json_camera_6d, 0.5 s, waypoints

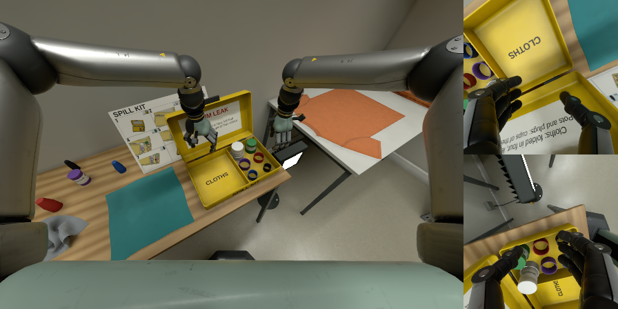R 199 -65 704, -1 61 79, 25 77 -59, 58, tips 0 -39 145, 23 37 147, 0 37 147, -23 36 146. L -123 -39 650, 0 61 79, -100 -4 3, 63, tips 0 41 145, 23 -39 146, 0 -40 147, -23 -39 146. Base. Head 0 52. Camera 651, 0 -61 -79
{"right": {"position": [0.199, -0.065, 0.704], "rotation": [0.968, -0.195, 0.158, 0.251, 0.767, -0.591], "gripper": 0.058, "thumb": [0.000, -0.039, 0.145], "index": [0.023, 0.037, 0.147], "middle": [0.000, 0.037, 0.147], "ring": [-0.023, 0.036, 0.146]}, "left": {"position": [-0.123, -0.039, 0.650], "rotation": [-0.053, 0.791, -0.609, -0.999, -0.041, 0.033], "gripper": 0.063, "thumb": [0.000, 0.041, 0.145], "index": [0.023, -0.039, 0.146], "middle": [0.000, -0.040, 0.147], "ring": [-0.023, -0.039, 0.146]}, "base": [0.000, 0.000, 0.000], "head": [0.002, 0.906]}

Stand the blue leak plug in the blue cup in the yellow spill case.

{"right": {"position": [0.198, -0.066, 0.704], "rotation": [0.968, -0.195, 0.158, 0.251, 0.767, -0.591], "gripper": 0.058, "thumb": [0.000, -0.038, 0.145], "index": [0.023, 0.037, 0.146], "middle": [0.000, 0.038, 0.147], "ring": [-0.023, 0.037, 0.146]}, "left": {"position": [-0.240, -0.015, 0.609], "rotation": [0.110, 0.781, -0.615, -0.994, 0.089, -0.064], "gripper": 0.063, "thumb": [0.000, 0.041, 0.145], "index": [0.023, -0.040, 0.146], "middle": [0.000, -0.039, 0.147], "ring": [-0.023, -0.039, 0.146]}, "base": [0.000, 0.000, 0.000], "head": [0.002, 0.906]}
